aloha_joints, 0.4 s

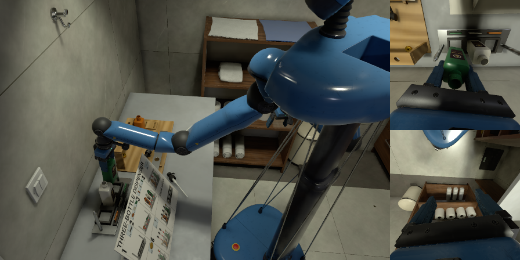R joints 5 -39 143 0 -90 22, 251 -230 959, 24 -2 -97, 45 89 9, 94. L joints 44 41 64 0 -100 -10, 511 638 1017, 6 6 -100, -57 82 1, 49. Torso joints 775. Base. Camera -352 888 1979, 56 -49 -67, -64 -77 2
[0.776, 0.723, 1.118, 0.002, -1.753, -0.170, 0.52, 0.093, -0.681, 2.500, 0.004, -1.577, 0.386, 1.00, 0.775, 0.000, 0.000, 0.000]

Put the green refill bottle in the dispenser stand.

[0.781, 0.779, 0.874, 0.001, -1.649, 0.014, 0.39, 0.095, -0.682, 2.500, 0.004, -1.576, 0.384, 1.00, 0.775, 0.000, 0.000, 0.000]
